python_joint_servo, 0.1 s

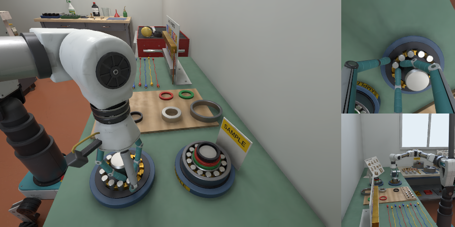R joints 113 62 -109 108 97 -84 -74, 573 -356 901, 0 1 -100, -47 88 0, 20, tips 0 -27 200, 10 6 199, -10 5 200. Torso joints 287. Base. Camera 657 -576 1270, 5 80 -60, 100 -4 3
arm.servo_j([1.966, 1.085, -1.905, 1.885, 1.685, -1.467, -1.294])
arm.gripper.move(0.020)
arm.move_thumb(0.000, -0.027, 0.200)
arm.move_index(0.010, 0.006, 0.199)
arm.move_middle(-0.010, 0.005, 0.200)
torso.move(0.287)
base.move(0.000, 0.000, 0.000)

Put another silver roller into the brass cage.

arm.servo_j([1.998, 1.081, -1.882, 1.881, 1.713, -1.515, -1.290])
arm.move_index(0.010, 0.005, 0.199)
